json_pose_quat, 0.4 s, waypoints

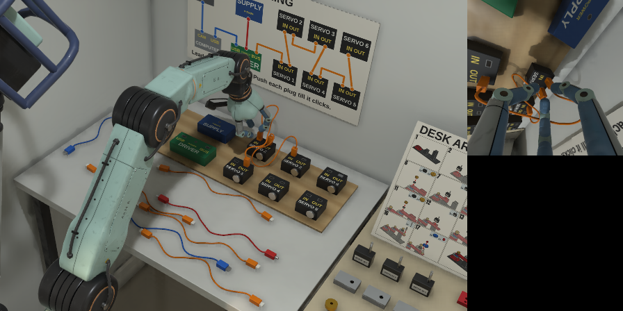R 652 10 96, 38 -10 -92, 92 -1 38, 22, tips 0 -19 146, 16 10 147, -17 9 146. Base. Camera -564 -673 1152, 66 40 -64, 56 -83 5
{"arm": {"position": [0.652, 0.010, 0.096], "rotation": [0.170, 0.703, 0.683, 0.104], "gripper": 0.022, "thumb": [0.000, -0.019, 0.146], "index": [0.016, 0.010, 0.147], "middle": [-0.017, 0.009, 0.146]}, "base": [0.000, 0.000, 0.000]}

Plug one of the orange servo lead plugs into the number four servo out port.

{"arm": {"position": [0.608, -0.017, 0.143], "rotation": [0.136, 0.832, 0.535, 0.050], "gripper": 0.023, "thumb": [0.000, -0.019, 0.147], "index": [0.017, 0.010, 0.147], "middle": [-0.017, 0.009, 0.147]}}
